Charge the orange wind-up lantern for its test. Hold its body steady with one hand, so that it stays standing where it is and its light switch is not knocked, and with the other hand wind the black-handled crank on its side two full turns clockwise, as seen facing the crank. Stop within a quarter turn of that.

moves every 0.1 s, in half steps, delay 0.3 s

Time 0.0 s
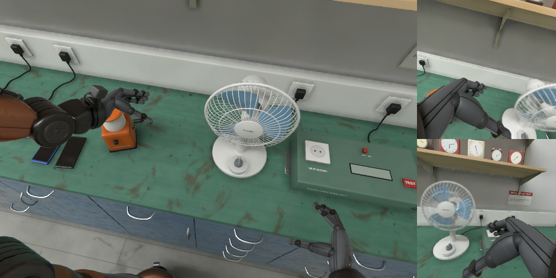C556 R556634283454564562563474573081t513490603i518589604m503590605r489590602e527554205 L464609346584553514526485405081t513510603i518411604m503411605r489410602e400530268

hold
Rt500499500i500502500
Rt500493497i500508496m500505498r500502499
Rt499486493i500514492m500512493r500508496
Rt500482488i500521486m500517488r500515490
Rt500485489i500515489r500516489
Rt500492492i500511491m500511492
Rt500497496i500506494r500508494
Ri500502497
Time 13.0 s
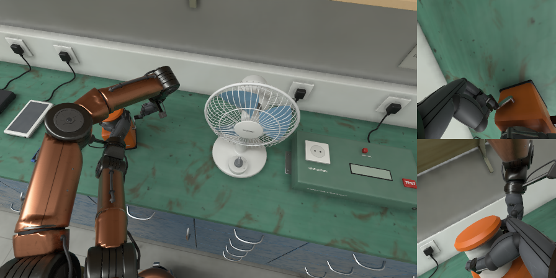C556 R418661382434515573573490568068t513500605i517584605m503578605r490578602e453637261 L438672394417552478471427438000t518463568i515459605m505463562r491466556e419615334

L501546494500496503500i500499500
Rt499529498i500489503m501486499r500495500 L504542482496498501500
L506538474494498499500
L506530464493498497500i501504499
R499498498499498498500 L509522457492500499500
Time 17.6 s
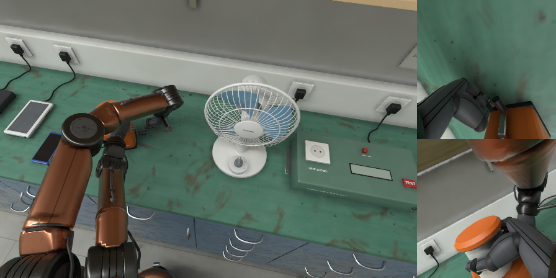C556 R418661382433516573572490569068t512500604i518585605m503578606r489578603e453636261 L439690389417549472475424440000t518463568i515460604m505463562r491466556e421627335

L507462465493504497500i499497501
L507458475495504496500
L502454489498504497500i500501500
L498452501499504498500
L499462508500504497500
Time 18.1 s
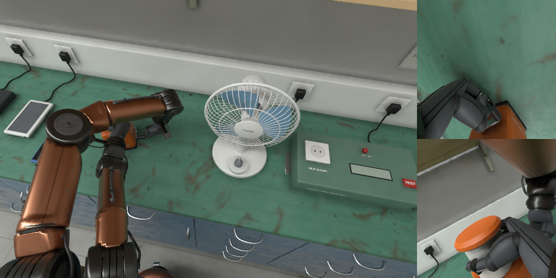C556 R418661382433516573572490569068t513500604i518585605m503578606r489578603e453636261 L442686378418549471471420447000t518463568i514458605m505463562r491466556e415621334

L498474511502502499500i500502499
Li500503499
Ri500492502m501486499r500496500
L500498500
Li500503499
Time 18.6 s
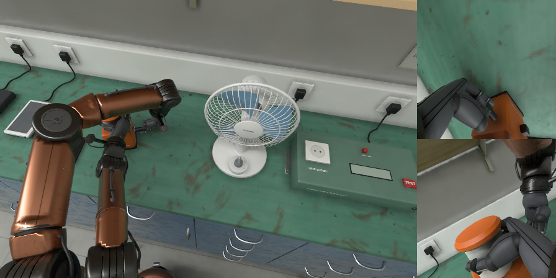C556 R418661382433516573572490568068t512500604i518585605m503578606r489578603e453636261 L442675378418551474467421449000t518463568i514458605m505463562r491466556e413615333

hold
hold
hold
L500492503502500499500i500502499
L499484508503500500500
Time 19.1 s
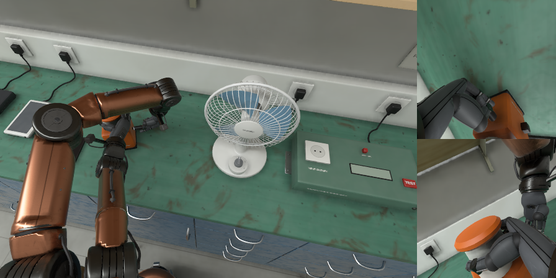C556 R418661382433516573572490568069t512500604i517586605m504578606r489578603e453636261 L442675378418551474467421449000t518463568i514459605m505463562r491466556e414615333

L498482514504500499500i500502499
L496482518506502501500i500503499
L496486518506502501500i500502500
L498492514504500499500i500502499
L497498507i500499500
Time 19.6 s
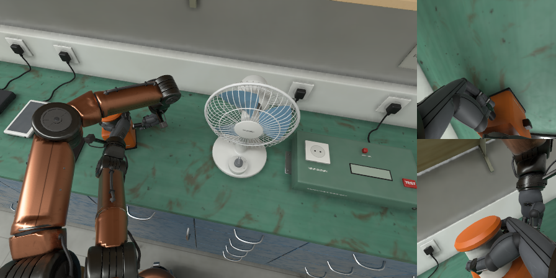C556 R418661382433516573572490568069t512500604i517586605m504578606r489578603e453636261 L442673380418552475467422447000t518463568i515461604m505463562r491466556e414614333

Li500500499
Li499496501
hold
Rt498522500i501494502m500490499r500496500 L502498499i499495501
Rt499507501i500498501m500496500r500499500 L510498500
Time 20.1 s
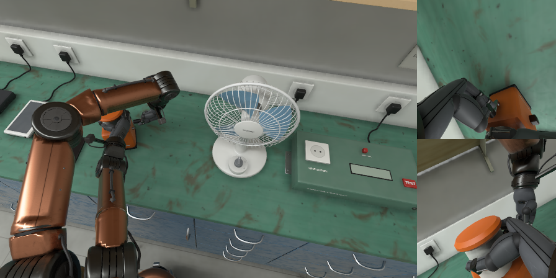C556 R418661382433516573572490568069t512500604i517586605m504578606r489578603e453636261 L441671383418552477467423445000t518463568i515463603m505463562r491466556e414614333

Rt500499500i500501500m500501500r500501500 L520496500502498499500i499495501
Rt500498500i500501500m500503500r500504500 L530488498500498497500i499498501
Rt500497500i500502499m500506500r500505500 L536478496501498494500i500498501
Rt500486496i500512491m500519495r500517496 L532468497501496494500
R499500498t500476488i501521484m500521492r501521492 L524460495501496494500
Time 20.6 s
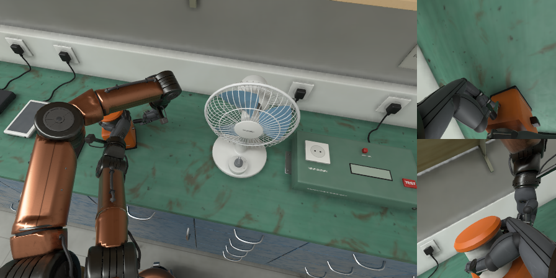C556 R418661382433516573572490568073t512498604i517589604m503578606r489578603e453636261 L443671383418553476467424445000t518463568i515461604m505463562r491466556e416614333

R503500493t500477486i501519484m500520490 L515456494501498494500
R511500487t498488492i500508494r500510494 L511454495500498493500
R516496478t500498497i500498502r500506496 L508452494500496493500
R518496467t501502501i500495505r500504497 L504450495501496494500
R519496457 L500452497501498494500
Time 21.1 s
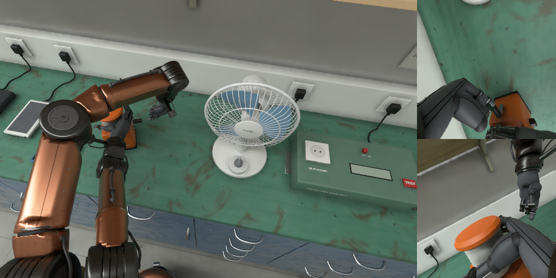C556 R418661381433516573572490569081t513475596i518608591m503600599r490600596e454635262 L450662382422557475464426443000t518463568i515460605m505463562r491466556e420611332

R517494451e525434494 L499452498501498494500
R517492448 L499454498501496494500
R513492446 L499458498501496494500
R510492446 L499468498
R509488447 L499478498500500497500
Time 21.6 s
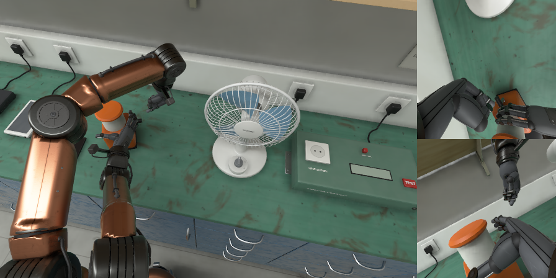C556 R423660372433516573572490568081t513474593i518605594m503606595r490606592e462618262 L452649381426562473461428442000t518463568i515460605m505463562r491466556e420605330

R506488447 L500488500
R504488448
R505488459
R503492473
R500496486
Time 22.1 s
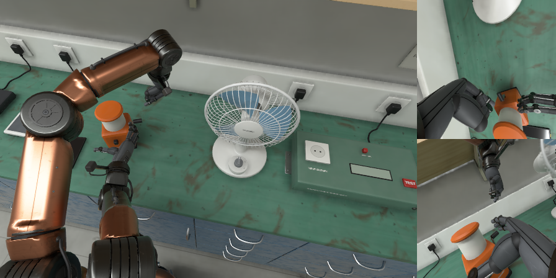C556 R426657357433516573572490569081t513474593i518605594m503606595r490606592e468604258 L452641381429565472459430441000t518463568i515460605m505463562r491466556e419601329

hold
hold
hold
hold
hold
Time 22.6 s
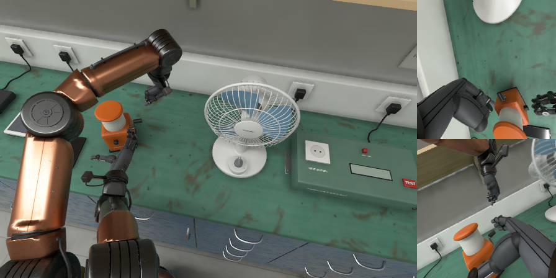C556 R427656350433516573572490569081t513474593i518605594m503606595r490606592e469599256 L452642381429565472460430441000t518463568i515460605m505463562r491466556e419601329

hold
hold
hold
hold
hold
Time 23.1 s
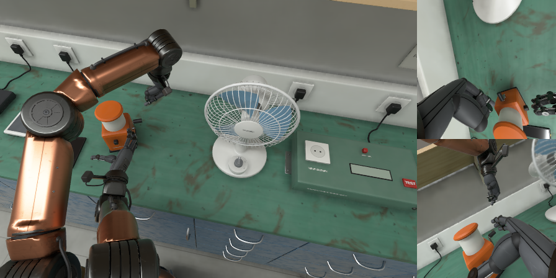C556 R427656350433516573572490569081t513474593i518605594m503606595r490606592e469599256 L452642381429565472460430441000t518463568i515460605m505463562r491466556e419601329

hold
hold
hold
hold
hold
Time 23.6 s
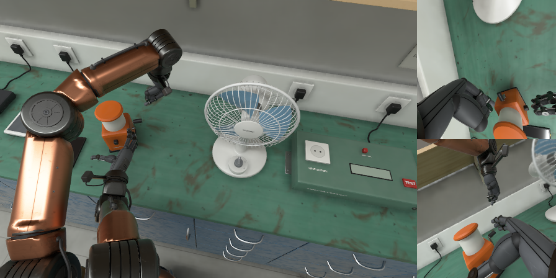C556 R427656350433516573572490569081t513474593i518605594m503606595r490606592e469599256 L452642381429565472460430441000t518463568i515460605m505463562r491466556e419601329

done
